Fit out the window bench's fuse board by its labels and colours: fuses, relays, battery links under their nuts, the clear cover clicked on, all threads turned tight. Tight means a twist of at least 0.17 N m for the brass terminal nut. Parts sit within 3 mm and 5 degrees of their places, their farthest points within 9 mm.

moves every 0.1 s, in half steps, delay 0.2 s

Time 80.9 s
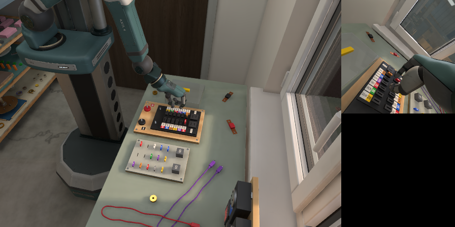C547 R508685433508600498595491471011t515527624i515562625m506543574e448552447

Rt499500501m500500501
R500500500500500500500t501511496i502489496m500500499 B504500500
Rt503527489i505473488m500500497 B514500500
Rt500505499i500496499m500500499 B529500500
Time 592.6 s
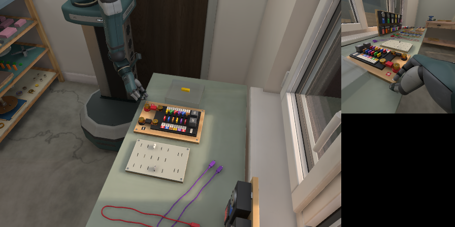C547 R471700462561579493489500401006t515528624i517555623m506543574e441572492

R491502496500502500500
R490502498
R492500499500502500500
R491500492500504500500
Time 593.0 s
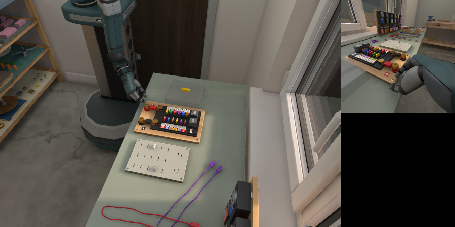C547 R470700461561579492488500401011t515528624i516565625m506543574e440573491

R490500483500504500500
R491498476500504500500
R494492473500504500500
R497476468500504500500
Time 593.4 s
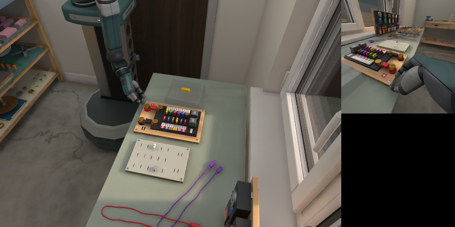C547 R468700459561579491486500401012t515528624i516565625m506543574e439573490

R502462466500504500500
R514468463
R527484464500498500500
R531498474
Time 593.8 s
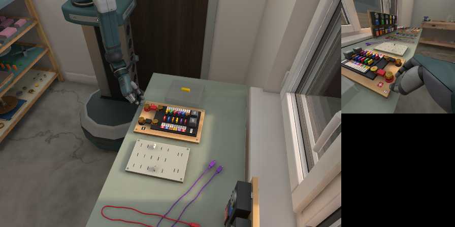C547 R468695453561579489483500402012t515528624i516565625m506543574e436568490

R525504489500496500500
R512504497
hold
hold
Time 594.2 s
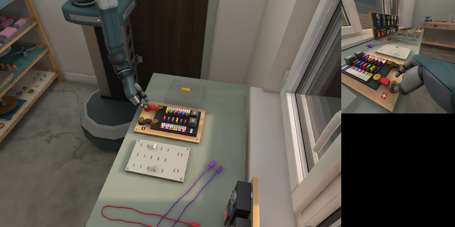C547 R473694447561579490484500401012t515528624i516565625m506543574e437567491

hold
hold
R502510501
R506518501
R508520501500498500500
